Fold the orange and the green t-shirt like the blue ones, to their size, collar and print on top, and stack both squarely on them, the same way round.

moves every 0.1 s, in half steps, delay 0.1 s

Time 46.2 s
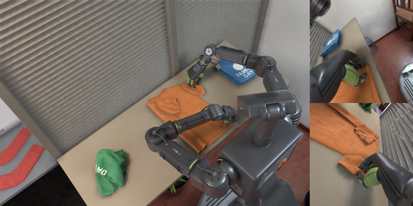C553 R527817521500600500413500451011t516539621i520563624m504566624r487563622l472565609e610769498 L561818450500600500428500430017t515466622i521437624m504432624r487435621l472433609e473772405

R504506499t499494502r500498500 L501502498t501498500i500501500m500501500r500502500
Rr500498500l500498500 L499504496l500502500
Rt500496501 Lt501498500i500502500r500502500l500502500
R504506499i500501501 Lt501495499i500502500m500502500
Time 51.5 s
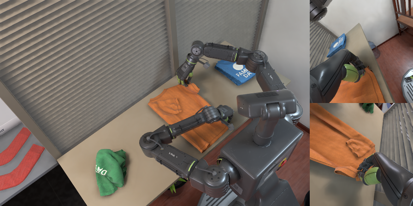C553 R513800509513599510414517452000t516547621i522558625m504556624r488554622l472555609e597757497 L558812447508600506429510431000t515456622i519443626m504445624r487448622l473446609e467771398

R467488470509500490500 L491494489506500493500i500517493
R468492468509500490500 L491496489506500493500
R467494470509500490500 L490498491507500491500m500507497r500501500l500501500
R469496470509500490500 L491500489507500491500i498518493
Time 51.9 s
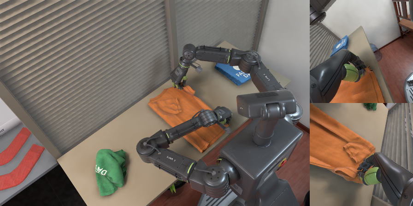C553 R506798503520596517415526453000t516547621i522558625m504556624r488554622l472555609e588754494 L556811445513599510429517431000t516456622i522443626m505445625r487449622l473447609e464774393

R469502470509500490500 L491500489507500491500
R469504470509500490500e449486475 L493500490507500491500
R469506470510500488500 L492502491509500492500t503476489r500501500
R470506473512500489500 L490504491509500492500
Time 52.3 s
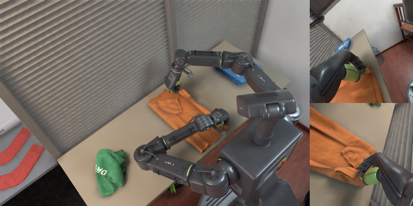C553 R499798498528593523418536455000t516547621i522558625m504556624r488554622l472555609e578752490 L554811444520597515431525432000t515456622i520443626m504445625r487449622l473448609e461778387

R472510473511500491500 L491504489507500491500t503476488m500507497l500501500
R476510476509500490500 L492504491506500493500i499519492
R477512477509500490500 L494504492506500493500
R479514479507500491500 L494506492506500493500
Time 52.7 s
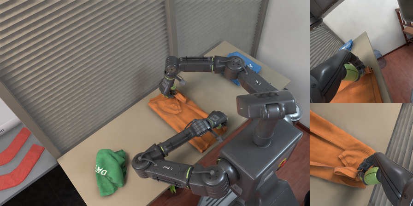C553 R494800494535589528421545458000t516547621i522558625m504556624r488554622l472555609e568751484 L553812442525595520432531433000t515456623i519442626m504445625r487450622l473448609e458782380

R481516480506500493500 L494506492505500495500
R483518480506498493500 L496508493504500495500
R484522483506498493500 L496508493504500495500
R485522485505500495500 L495508495503500497500
